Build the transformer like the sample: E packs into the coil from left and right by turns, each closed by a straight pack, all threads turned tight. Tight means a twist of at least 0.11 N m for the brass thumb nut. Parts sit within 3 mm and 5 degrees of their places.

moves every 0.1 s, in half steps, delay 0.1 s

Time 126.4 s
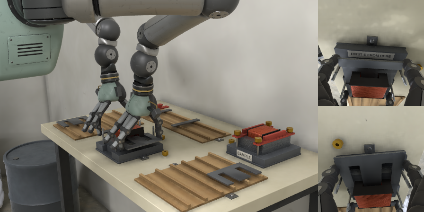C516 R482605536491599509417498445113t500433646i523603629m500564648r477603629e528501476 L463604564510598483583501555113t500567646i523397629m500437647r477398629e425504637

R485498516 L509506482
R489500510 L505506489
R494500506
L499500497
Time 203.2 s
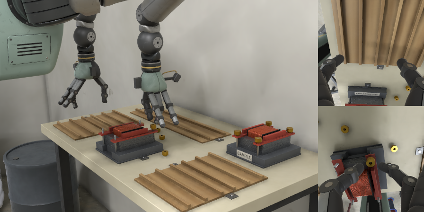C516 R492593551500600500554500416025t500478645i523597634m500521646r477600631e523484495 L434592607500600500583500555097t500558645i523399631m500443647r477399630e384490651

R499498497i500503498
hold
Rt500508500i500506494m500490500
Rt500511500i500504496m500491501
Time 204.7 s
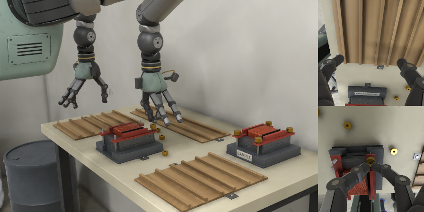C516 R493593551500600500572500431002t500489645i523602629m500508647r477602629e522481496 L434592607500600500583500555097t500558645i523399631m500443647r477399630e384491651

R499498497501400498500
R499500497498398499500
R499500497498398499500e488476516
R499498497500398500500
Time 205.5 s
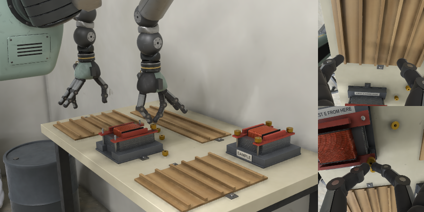C516 R492594551500600499586500551002t500489645i523602629m500508647r477602629e518475500 L434592607500600500583500555097t500558645i523399631m500443647r477399630e384490651

R499506497502592501500
R499506494500614500500m500503502e513530491
R499504494500618500500m500504503
R498504496502618501500m500505504
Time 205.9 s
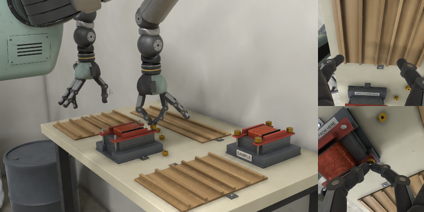C516 R493595552500600500599500488000t500489645i523603629m500506645r477602629e521480498 L434592607500600500583500555097t500558645i523399631m500443647r477399630e384490651

R498504496501620503500m500506504
R499506494501618503500m500507504e507528493
R499508494499618502500
R498508496499618502500m500508503
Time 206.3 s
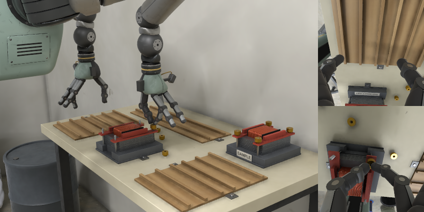C516 R493595551500600500555500417000t500489645i523603629m500507647r477602629e523485495 L434592606500600500583500555097t500558645i523399631m500443647r477399630e384491651

R498508496502620501500m500509503
R498508496502618501500m500510503
R498506496501620503500e502528497
R497506498501618503500 Le506494499
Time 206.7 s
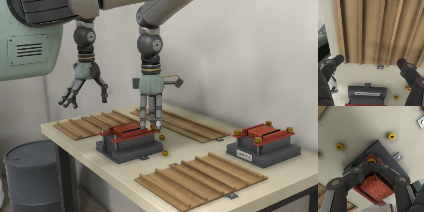C516 R492595551500600500472500404002t500489645i523603629m500508646r477602629e524491493 L434592606500600500583500555097t500558645i523399631m500443647r477399630e384491650

R495506497502618501500
R495506497502618501500e498508503
R495506497501620503500m500507504
R497506501501618503500m500506504e502516501
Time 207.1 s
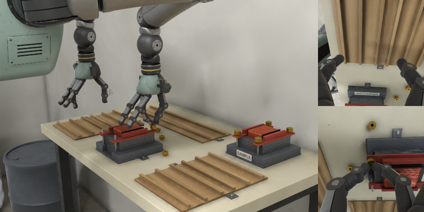C516 R492595551500600500408500460002t500489645i523603629m500508646r477602629e524493493 L435593606500600500583500555097t500558645i523399631m500443647r477399630e384491650

R498506499501618503500m500505503e501502503
R498506499502616501500m500506503e496500507
R500506500500618500500m500506503
R501506498500620500500m500507504e501502503
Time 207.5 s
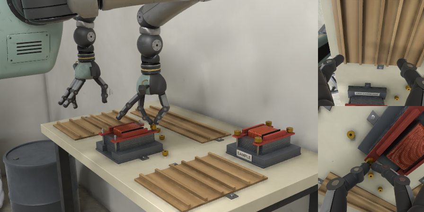C516 R492595551500600500410500543000t500489645i523603629m500507646r477602629e524494493 L434593606500600500583500555097t500558645i523399631m500443647r477399630e384490650

R501506498502618501500m500509504e497498505
R501506498502618501500m500510504e499508502
R502506497501618503500m500511504e501500498
R502506497499618502500m500513504
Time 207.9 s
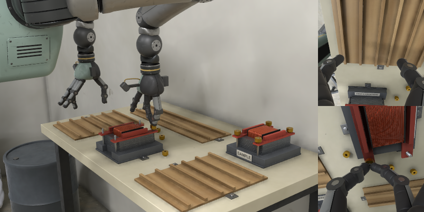C516 R492595552500600500475500597000t500489645i523603629m500507646r477602629e524493493 L434592607500600500583500555097t500558645i523399631m500443647r477399630e385490650

R502506497500618500500m500514504e501520498
R502506497502618501500m500515504
R502506497502610501500m500515505e504522493
R502506497500570500500m500514505
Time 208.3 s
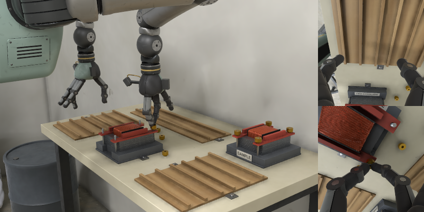C516 R492595552500600500557500582002t500489645i523603629m500508646r477602629e525496492 L434592607500600500583500555097t500558645i523399631m500443647r477399630e384490650

R502506497500528500500m500511504
Rm500495499
Rt500499502m500490497
Rt500498502m500490497
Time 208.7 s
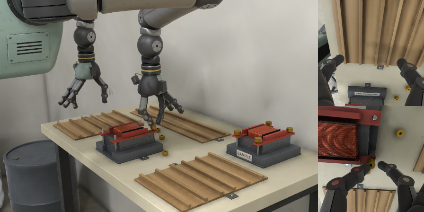C516 R492596551500600500573500568009t500490644i523603629m500517650r477602629e525497492 L434592607500600500583500555097t500558645i523399631m500443647r477399630e385489650

R501494498t500497502m500493497
R499486497500492500500t500496502m500490496e497472505
R499488497498452499500t500498501e496456510
R499492497499410497500t500500499m500497499e491462514
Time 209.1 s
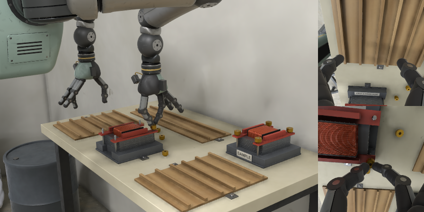C516 R493594551500600500568500573001t500487646i523603629m500506646r477602629e524492493 L435592607500600500583500555097t500558645i523399631m500443647r477399630e385489650

R497498498500388500500t500502499m500502501e495474508
R497498498500384500500m500504502
R499498497501384498500m500503501
R499500494498386499500
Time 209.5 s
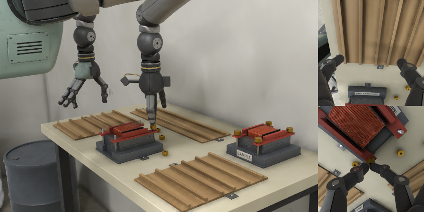C516 R492594552500600500493500600001t500488645i523603629m500507646r477602629e523487495 L434592607500600500583500555097t500558645i523399631m500443647r477399630e385489650

R499498497500384500500
R499498497500384500500
R498500496501386498500
R498498496501384498500e491478511
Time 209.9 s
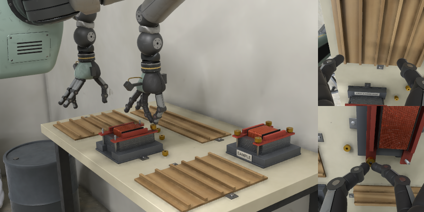C516 R492594551500600500419500559001t500488645i523603629m500508646r477602629e522483496 L434592607500600500583500555097t500558645i523399631m500443647r477399630e385489650

R500500496498384499500
R499500497498384499500e489472514
R498498496500384500500
R500498496501384498500
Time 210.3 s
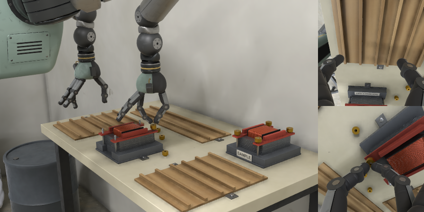C516 R492594551500600499403500477001t500488645i523603629m500508646r477602629e520477498 L434592607500600500583500555097t500558645i523399631m500443647r477399630e385489650

R500500496500384500500e488476511
R499498497500384500500
R499498497500386500500e484472514
R498500496501382498500
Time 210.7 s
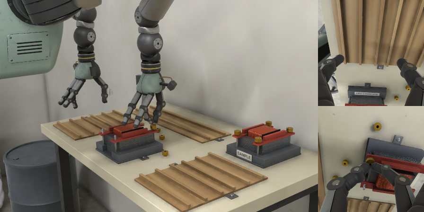C516 R492594551500600500455500411001t500488645i523603629m500508646r477602629e517472501 L434592607500600500583500555097t500558645i523399631m500443647r477399630e385489650

R499498497501384498500e494492506
R500498496500384500500e504508498
R502500497500384500500
R501500498500384500500e503506499
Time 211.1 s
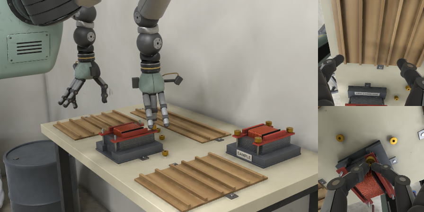C516 R492594551500600500538500408001t500488645i523603629m500508646r477602629e516470501 L434592607500600500583500555097t500558645i523399631m500443647r477399630e385489650

R499498497501382498500
R499498497501382498500e500502500
R499498497501384498500e499502502
R498500499500384500500
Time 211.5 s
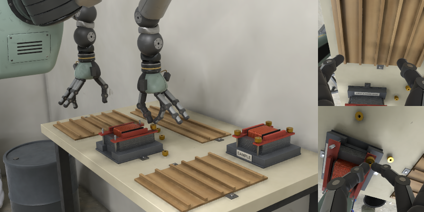C516 R492594551500600500595500470001t500488645i523603629m500508646r477602629e516470501 L434592607500600500583500555097t500558645i523399631m500443647r477399630e385489650

R499500497498384499500
R499500497500392500500
R499508497500432500500
R499516497500484500500
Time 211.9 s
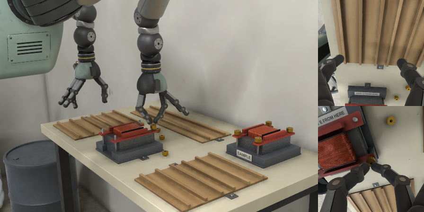C516 R492594551500600500588500548001t500488645i523603629m500508646r477602629e514467504 L434592607500600500583500555097t500558645i523399631m500443647r477399630e385489650

R499514497500546500500
R498510496502592501500m500502502
R498508496502614501500t500500499m500504504
R498508496501620503500m500503504e516534489
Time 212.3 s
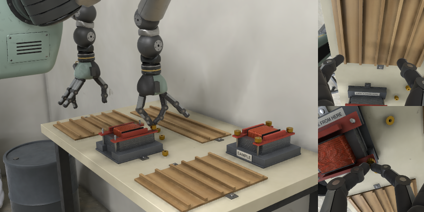C516 R493595552500600500600500510000t500488645i523603629m500506645r477602629e517472502 L434592606500600500583500555097t500558645i523399631m500443647r477399630e385489650

R498510496499618502500t500501499m500504504
R496510495500618500500m500506504
R495510497502620501500m500509505
R497510498501620503500t500500501m500511505
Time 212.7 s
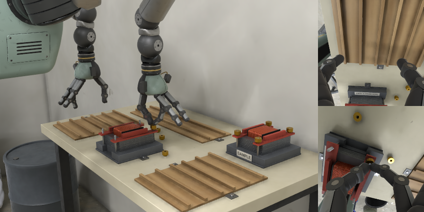C516 R493595551501600500572499431000t500489645i523603629m500505646r477602629e520477499 L434592607500600500583500555097t500558645i523399631m500443647r477399630e385489650

R498510496501620503500m500513505e511532490
R498510496502620501500m500515505
R499510497500618500500m500516505
R498512496501618503500m500517505
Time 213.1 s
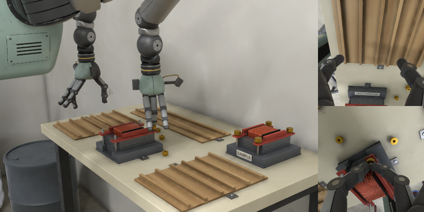C516 R492595552501600500493500400001t500488645i523603629m500507646r477602629e522483497 L434592607500600500583500555097t500558645i523399631m500443647r477399630e385490650

R498510496501618503500m500517505
R497510493501620503500m500516505e507534493
R496510495501620503500m500514505e505530496
R496510495500618500500m500512505e502520501
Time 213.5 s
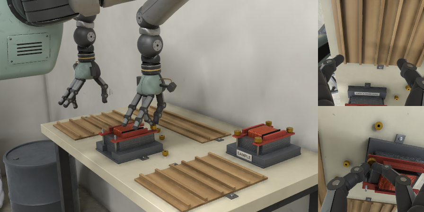C516 R493595552500600500419500441002t500489646i523603629m500509646r477602629e523488495 L434592606500600500583500555097t500558645i523399631m500443647r477399630e385490650

R495510497500618500500t500500499m500511504e501520503
R497510498501618503500m500509504e506526494
R498510499501618503500m500509504e507532493
R498508499502618501500m500508504e502534497
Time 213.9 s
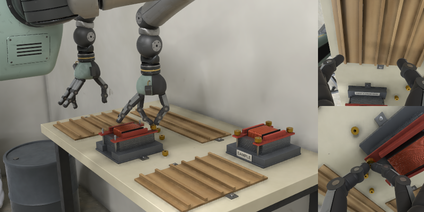C516 R492595551500600500403500523001t500489645i523603629m500507646r477602629e524492494 L434592607500600500583500555097t500558645i523399631m500443647r477399630e385489650

R500508500500620500500m500507504e504520498
R501508498502620501500e500500500
R501508498502618501500e501506498
R502508497500620500500t500500501m500509505e498510503
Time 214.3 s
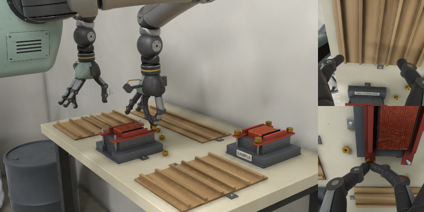C516 R492596552500600500454500589000t500488645i523603629m500506645r477602629e524494493 L434592606500600500583500555097t500558645i523399631m500443647r477399630e385489650

R502508497499620502500m500510505e497506505
R500508496501618503500t500501501m500512505e501512498
R500508496502618501500m500514505e503524492
R502510497500610500500m500515505e502526497
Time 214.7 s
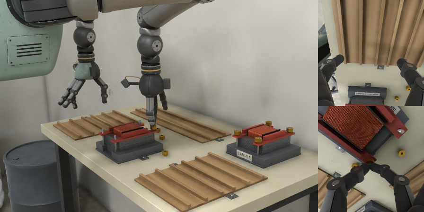C516 R492595552500600500539500592000t500489645i523603629m500506646r477602629e525495493 L434592607500600500583500555097t500558645i523399631m500443647r477399630e385489650

R502510497500570500500m500516505e501522498
R502508497500528500500t500500499e501512498
Rt500499499m500516505
Rt500498499m500515505
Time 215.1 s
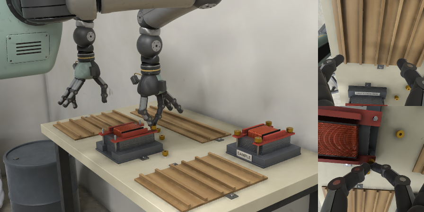C516 R492595552500600500573500568000t500489645i523603629m500507646r477602629e525497492 L434592607500600500583500555097t500558645i523399631m500443647r477399630e385489650

Rm500515505
R502498497t500499500m500514505
R500488496500492500500
R501490498500452500500t500501500m500511504
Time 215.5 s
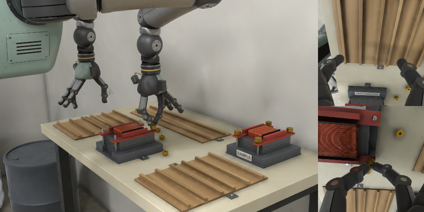C516 R492595551500600500571500570012t500488644i523603629m500517650r477602629e525496492 L434592607500600500583500555097t500558645i523399631m500443647r477399630e385489650

R499494497500410500500m500495499e497478505
R498496496499390497500m500490497
R498496496499386497500m500490497
R497498498500384500500t500500501m500494498e496480507
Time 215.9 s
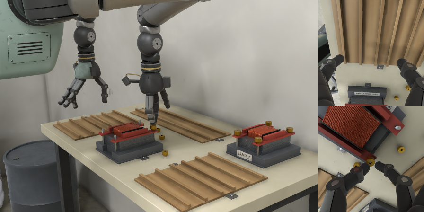C516 R492594552500600500504500600005t500489644i523603629m500511648r477602629e524492493 L434592607500600500583500555097t500558645i523399631m500443647r477399630e385489650

R499500497500384500500m500497499
R499500497500384500500m500498499
R499500494498386499500e494476510
R499498494499384497500
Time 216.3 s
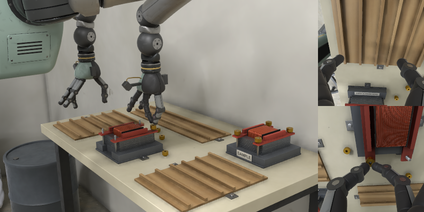C516 R492594551500600499426500568002t500489645i523603629m500508647r477602629e523487495 L435592607500600500583500555097t500558645i523399631m500443647r477399630e385489650

R498498496501384498500e492474509
R498500496500384500500
R499500497500384500500
R499500497500384500500e491476511
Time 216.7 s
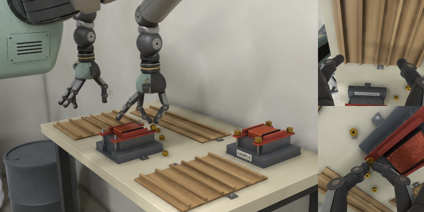C516 R492594551500600500401500487002t500489645i523603629m500508647r477602629e522482496 L434592607500600500583500555097t500558645i523399631m500443647r477399630e385489650

R500498496500386500500
R500498496501382498500
R499500497501384498500e486474515
R499500497498386499500
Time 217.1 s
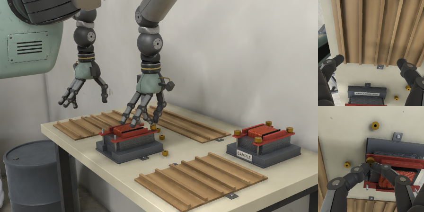C516 R492594551500600500445500417002t500489645i523603629m500508647r477602629e519476499 L434592607500600500583500555097t500558645i523399631m500443647r477399630e385489650

R499498497498382499500
R499498497500384500500e485474512
R499500497500384500500e490484508
R500498496501386498500e500500500
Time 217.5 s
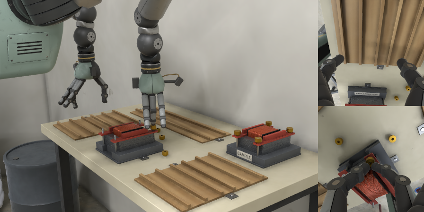C516 R492594551500600499528499404002t500489645i523603629m500508647r477602629e516471502 L434592607500600500583500555097t500558645i523399631m500443647r477399630e385489650

R500498496500384500500e505506496
R499500497500384500500e500500500
R498500499500384500500e498498503
R498498499500384500500e503504499
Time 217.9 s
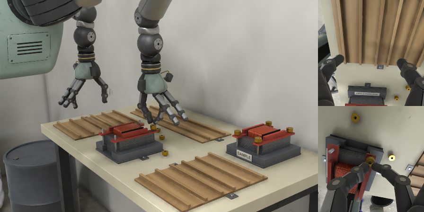C516 R492594551500600500591500459002t500489645i523603629m500508647r477602629e516471502 L434592607500600500583500555097t500558645i523399631m500443647r477399630e385489650

R499498497500384500500
R499500497500384500500
R499500497501392498500
R499508497501432498500
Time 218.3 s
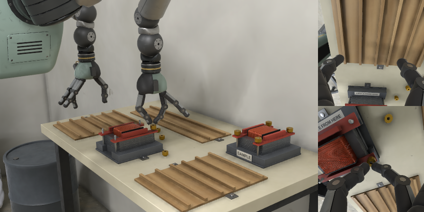C516 R492594551500600500591500542002t500489645i523603629m500508647r477602629e514468503 L434592607500600500583500555097t500558645i523399631m500443647r477399630e385489650

R499518497500484500500
R501514498502544501500
R498510496501592503500m500502502
R498510496501614503500t500500499m500504503e516532489
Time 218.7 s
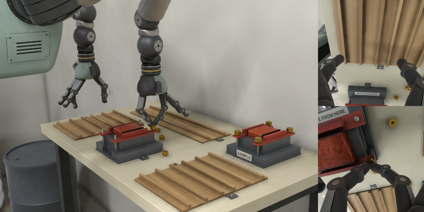C516 R493595551500600500598500521000t500488645i523603629m500507645r477602629e516471502 L434592606500600500583500555097t500558645i523399631m500443647r477399630e385489650

R498510496499620502500
R498508496500620500500t500501499m500503504
R497508498500620500500
R497510498501618503500m500504504
